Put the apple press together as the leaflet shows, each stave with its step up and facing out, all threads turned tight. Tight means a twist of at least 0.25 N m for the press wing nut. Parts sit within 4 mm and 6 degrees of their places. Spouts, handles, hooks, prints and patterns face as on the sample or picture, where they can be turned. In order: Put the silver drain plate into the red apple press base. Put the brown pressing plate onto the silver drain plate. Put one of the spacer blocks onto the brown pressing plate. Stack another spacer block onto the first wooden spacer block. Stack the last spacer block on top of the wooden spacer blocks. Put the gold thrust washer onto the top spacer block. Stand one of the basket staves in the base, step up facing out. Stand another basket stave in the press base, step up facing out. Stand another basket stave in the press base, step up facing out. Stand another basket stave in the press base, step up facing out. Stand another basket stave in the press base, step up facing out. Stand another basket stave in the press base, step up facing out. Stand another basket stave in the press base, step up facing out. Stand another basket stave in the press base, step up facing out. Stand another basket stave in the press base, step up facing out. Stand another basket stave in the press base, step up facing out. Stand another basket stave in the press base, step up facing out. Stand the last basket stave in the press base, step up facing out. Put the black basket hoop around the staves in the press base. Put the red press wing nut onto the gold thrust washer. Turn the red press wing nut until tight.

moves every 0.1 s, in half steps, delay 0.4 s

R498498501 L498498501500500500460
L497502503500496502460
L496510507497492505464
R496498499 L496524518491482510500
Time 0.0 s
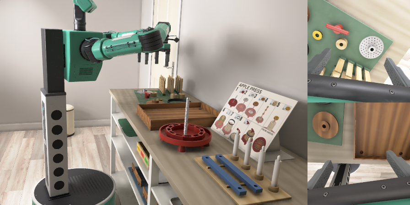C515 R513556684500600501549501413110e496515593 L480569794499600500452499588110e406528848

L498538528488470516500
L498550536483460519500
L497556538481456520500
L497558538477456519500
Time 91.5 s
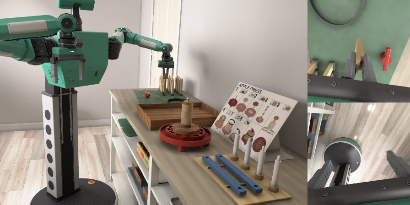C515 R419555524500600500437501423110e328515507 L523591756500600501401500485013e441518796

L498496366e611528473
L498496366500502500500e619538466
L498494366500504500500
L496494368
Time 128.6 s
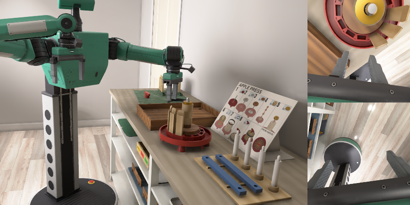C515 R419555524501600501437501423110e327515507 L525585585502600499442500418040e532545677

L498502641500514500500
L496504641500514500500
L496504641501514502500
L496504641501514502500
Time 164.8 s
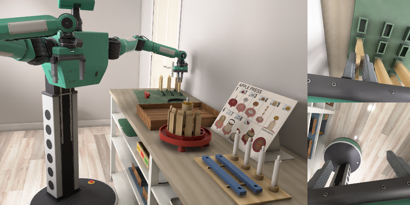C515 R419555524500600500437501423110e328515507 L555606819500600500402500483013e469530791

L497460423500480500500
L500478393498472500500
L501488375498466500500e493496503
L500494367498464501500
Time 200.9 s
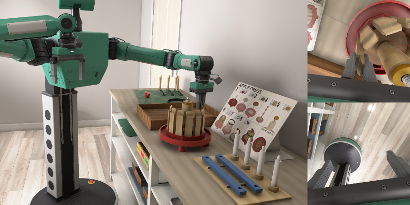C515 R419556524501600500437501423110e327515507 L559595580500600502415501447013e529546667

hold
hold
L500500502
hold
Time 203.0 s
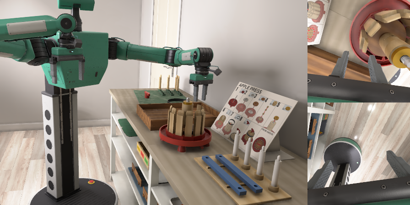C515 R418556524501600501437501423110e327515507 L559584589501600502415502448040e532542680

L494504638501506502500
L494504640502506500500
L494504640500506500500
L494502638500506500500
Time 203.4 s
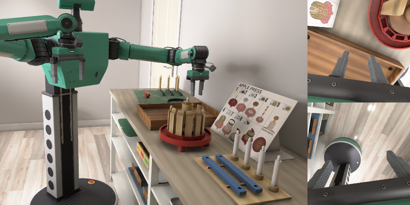C515 R419555524501600500437501423110e327515507 L559585617501600501412502452040e533544708

L495502636500506502500
L495504636500506502500
L495502636500506500500
L495502636502506500500
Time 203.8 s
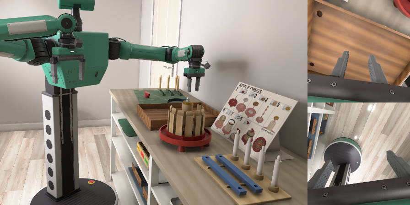C515 R419555524501600501437501423110e328515507 L558586642501600502411502455040e529544729

L495502636502506500500
L493504636500506500500
L493502636500506500500
L494502638500506500500
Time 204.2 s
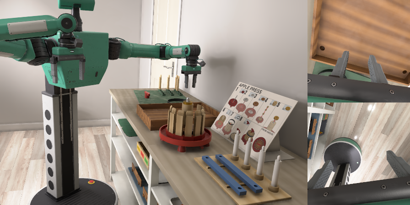C515 R419555524500600500437501423110e328515507 L557586671501600501409501459040e517541754

L495502636500506500500e418474563
L495502636500506500500e420482553
L493502634500506500500e424482544
L493502636500506500500
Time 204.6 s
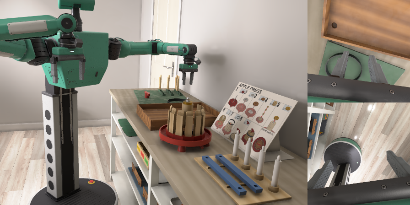C515 R419555524500600500437501423110e328515507 L556587703501600501407501464040e495533777

L495502636502506500500
L495502634502506500500
L495502634500506500500e446490520
L495502636500506498500e451494517
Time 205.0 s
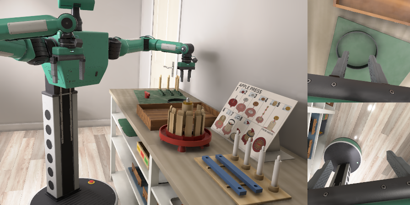C515 R419555524500600500437501423110e328515507 L556588732500600500405501468040e478528787

L493502636500506500500e458494513
L493502634500506500500e473498508
L495502634e480500506
L495500636502506499500e489502504
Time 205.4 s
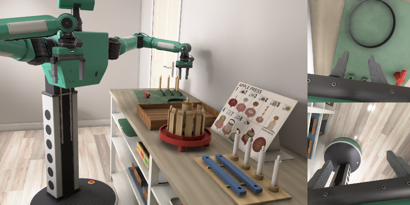C515 R419555524500600500437501423110e328515507 L555589757500600500404500472040e469526791

L493502636502506499500e498504501
L493502636502506500500e509510498
L495502634500506500500
L496502622500506500500
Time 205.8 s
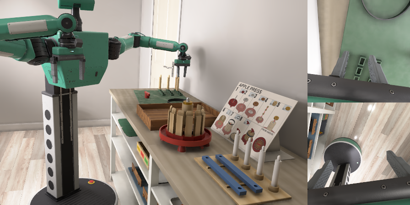C515 R419555524500600500437501423110e328515507 L554590789500600500403500476040e461526793

L495500608502506499500
L496498577
L497498547
L497498520
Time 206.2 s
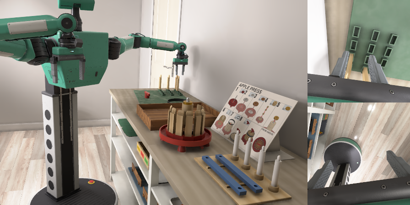C515 R419555524500600500437501423110e328515507 L553590818500600499402500480040e465528792

hold
hold
hold
hold
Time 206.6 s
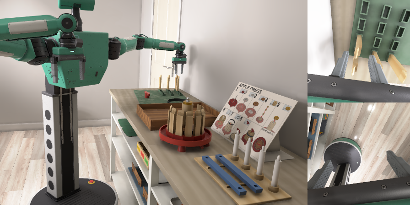C515 R419555524500600500437501423110e328515507 L553591832500600500402500482040e469529791

L498498500
L499502498
L499512496500502500500
L499528496
L499548498
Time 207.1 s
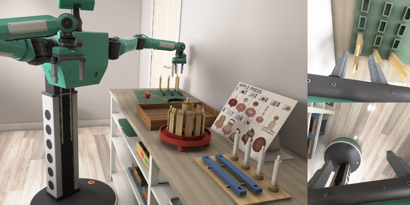C515 R419555524500600500437501423110e328515507 L553591833500600500402500482040e470529791

L498554500
L498546500e508522500
L496532499
L496522499
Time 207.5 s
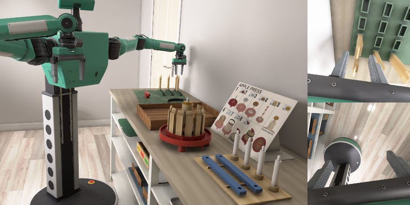C515 R419555524500600500437501423110e328515507 L553594832500600500401500483040e470529791

L496512499
hold
hold
L498496500500500500460
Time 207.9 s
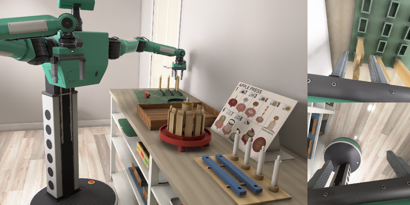C515 R419555524500600500437501423110e328515507 L553605832500600500401500483040e471533790

hold
hold
hold
hold
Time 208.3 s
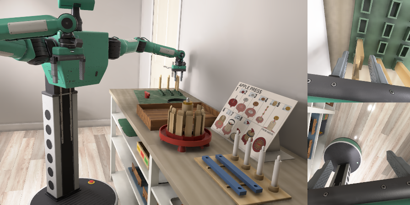C515 R419555524500600500437501423110e328515507 L553606832500600500401500483040e472533790

hold
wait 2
L497498497
hold
hold
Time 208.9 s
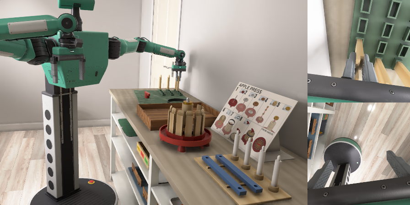C515 R419555524500600500437501423110e328515507 L553606832500600500401500483013e472533790

L498498500498500500500
hold
L498494500
L496482499
L497466497
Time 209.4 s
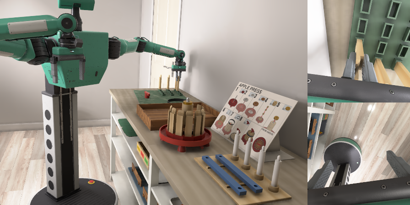C515 R419555524500600500437501423110e328515507 L553606832500600500401500483013e471533790

L496444491500502500500
L497428479500506500500
L496438454500512500500
L497460423500520500500
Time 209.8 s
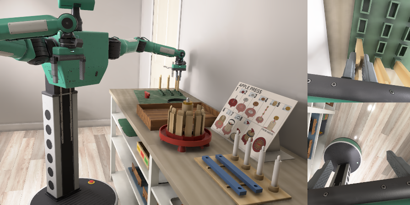C515 R419555524500600500437500423110e328515507 L553603832500600500401500483013e471532791

L496478394500528500500e460494511
L496488376498532500500e467494509
L496494366498534500500e478494505
L495496363498536501500e489494502
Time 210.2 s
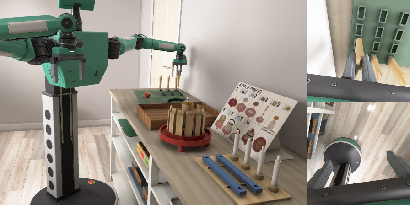C515 R419555524500600500437501423110e328515507 L553592825500600500401500490013e468528792

L497496364498536500500e500500500
L497496364498536500500e513502497
L497496364500536500500e522506495
L497494364500536502500
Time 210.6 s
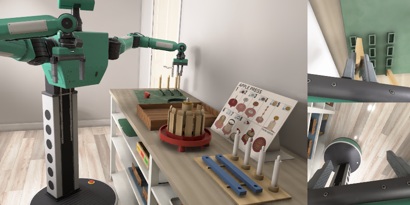C515 R419555524500600500437501423110e328515507 L553590799500600501401500513013e461526794

L497494362498536501500
L497496364498534501500
L497494364500534500500
L496496366500536500500e563518476
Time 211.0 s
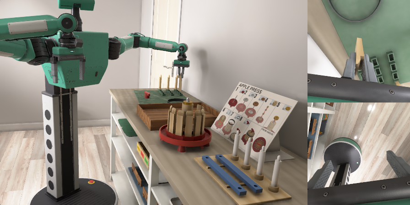C515 R419555524500600500437500423110e328515507 L553590767500600501409499542013e464526793

L496496366500536500500e571524469
L496494366498534500500
L498494366498534500500
L498494368500536500500
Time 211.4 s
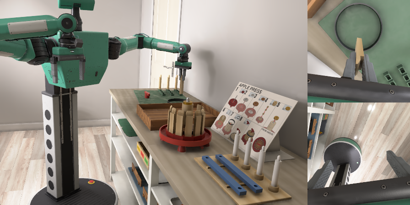C515 R419555524500600500437500423110e328515507 L552589742499600501420499561013e472527790

L496494366500536500500
L496496366500536500500
L496496366500536500500
L496494368500534500500
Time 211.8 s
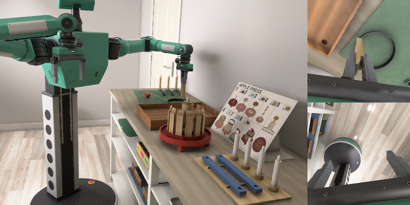C515 R419555524500600500437501423110e328515507 L552589713499600501438499579013e487531783

L496494366500534500500e582522406
L496494366500536500500e578516395
L498494366500536500500e571514389
L498494366498534500500e561516387
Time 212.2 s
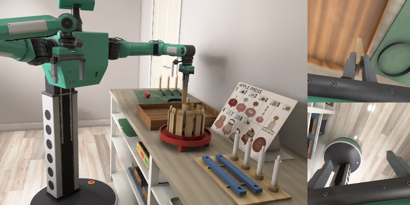C515 R419555524500600500437501423110e328515507 L552588681499600501464498593013e510538763

L498494366498534500500e554512381
L496494368500536498500
L498496368500536498500
L498494368498536500500
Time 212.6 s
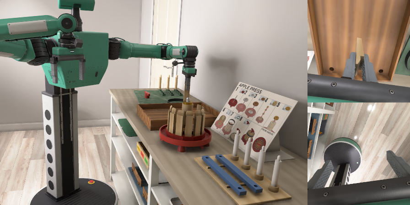C515 R419555524500600500437501423110e328515507 L552587653499600502489498599013e524542740

L498496368498534500500
L498494368500534498500
L497494372500534498500
L497496380498532500500
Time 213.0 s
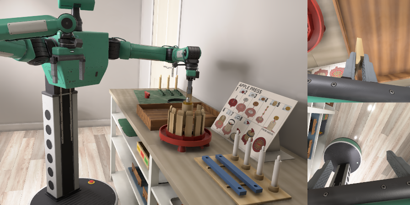C515 R419555524500600500437501423110e328515507 L552587624499600502515498599013e533543714

L500502403498526500500
L502510431499520498500
L500520463
L501524488498504500500
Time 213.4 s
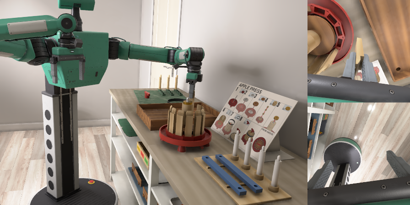C515 R419556524500600500437501423110e328515507 L551586600499600503536498593013e534543693

L502516500
L501504504
hold
hold
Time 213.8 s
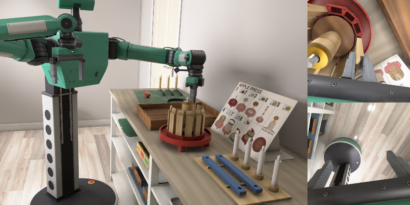C515 R419556524501600500437501423110e327515507 L551590586500600502547498588013e532543677

hold
hold
L501498504
L501498506
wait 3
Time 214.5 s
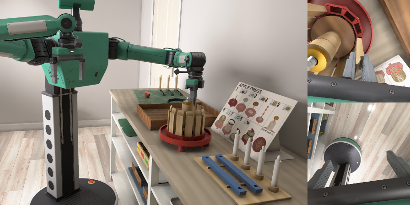C515 R419556524501600500437501423110e327515507 L551591587500600502548498588013e532544677

L500506500
L502512500
L501514502
L500514502500500502500
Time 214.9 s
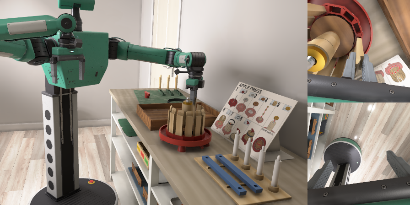C515 R419555524501600500437501423110e327515507 L551591587500600502548498588013e532544677

L499516504
L499518504500500500500
L500520502
L500520502
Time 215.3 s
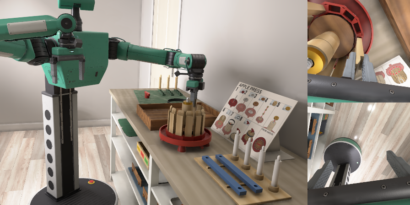C515 R419556524501600500437501423110e327515507 L552594587500600502548498588013e532545677

L500516502
L500510502
hold
L500502502
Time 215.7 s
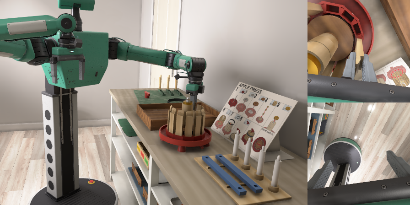C515 R419555524501600500437501423110e327515507 L552598587499600502548498588013e531547677

hold
hold
L500498502
hold
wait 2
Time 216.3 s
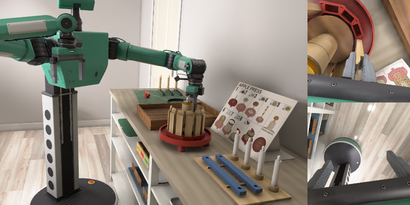C515 R419556524501600500437501423110e327515507 L552600587499600502547498588013e531548677

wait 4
L500498502500500500527
hold
hold
hold
L499498504
hold
hold
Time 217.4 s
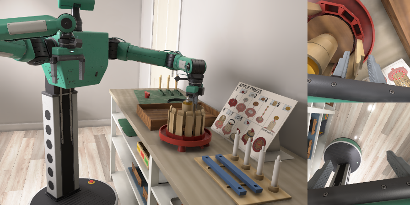C515 R419556524501600500437501423110e327515507 L552600587499600503548498588040e531548676

hold
L498496501
L500486502
L499470504
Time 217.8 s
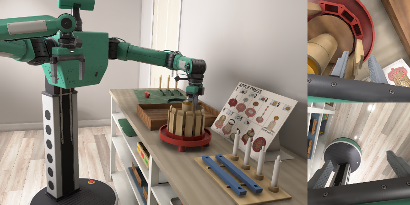C515 R419555524501600500437501423110e327515507 L552600587499600502548498588040e531548677

L498444508
L497428514500498500500
L494438536500492500500
L490462561500484500500
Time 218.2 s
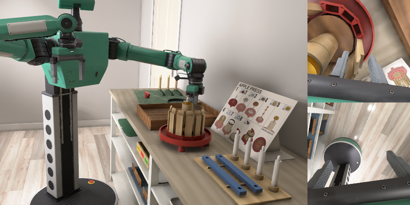C515 R419556524501600500437501423110e327515507 L552598587499600502548498588040e531547676

L486486595500476500500
L484498622500470500500
L480504637500466502500
L480504639500464502500
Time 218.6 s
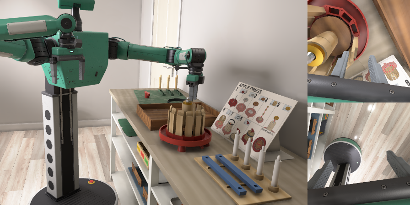C515 R419556524501600501437501423110e327515507 L551586591499600502544498590040e532542679

L480504639500464502500
L478504639500466500500
L478502639500466500500
L478504639500464502500
